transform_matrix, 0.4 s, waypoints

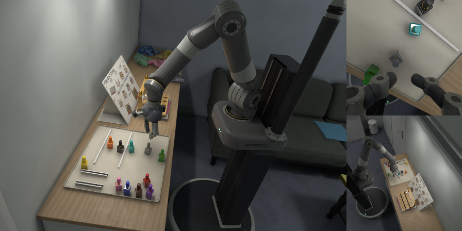R 474 -23 917, 2 -5 -100, 36 -93 6, 23, tips 0 -25 176, 30 125 157, 0 22 178, -30 124 157. Base. Camera 558 920 1687, -16 -81 -57, -99 10 13
matrix: 0.931 0.364 0.019 0.474 0.364 -0.930 -0.052 -0.023 -0.001 0.055 -0.998 0.917; gripper: 0.023; thumb: 0.000 -0.025 0.176; index: 0.030 0.125 0.157; middle: 0.000 0.022 0.178; ring: -0.030 0.124 0.157
base: 0.000 0.000 0.000

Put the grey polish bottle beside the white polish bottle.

matrix: 0.920 0.392 0.019 0.474 0.392 -0.919 -0.044 -0.006 0.001 0.048 -0.999 0.891; thumb: 0.000 -0.024 0.176; index: 0.030 0.124 0.158; middle: 0.000 0.021 0.177; ring: -0.030 0.123 0.158
